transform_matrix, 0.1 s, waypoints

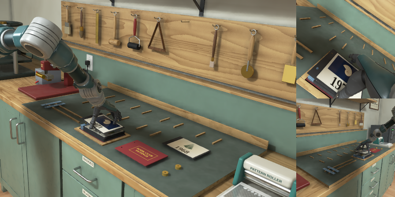R 265 -517 68, 8 13 -99, 93 -38 2, 96, tips 17 -14 123, 24 127 113, 3 113 126, -15 127 113, -28 76 109. Base. Camera -919 -1042 612, 92 25 -31, 29 -96 6
matrix: 0.371 0.925 0.078 0.265 0.916 -0.378 0.135 -0.517 0.154 0.022 -0.988 0.068; gripper: 0.096; thumb: 0.017 -0.014 0.123; index: 0.024 0.127 0.113; middle: 0.003 0.113 0.126; ring: -0.015 0.127 0.113; little: -0.028 0.076 0.109
base: 0.000 0.000 0.000

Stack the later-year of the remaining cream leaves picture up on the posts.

matrix: 0.371 0.925 0.080 0.265 0.915 -0.379 0.136 -0.516 0.156 0.023 -0.987 0.083; thumb: 0.017 -0.010 0.124; middle: 0.004 0.111 0.127; ring: -0.015 0.127 0.112
base: 0.000 -0.001 0.000
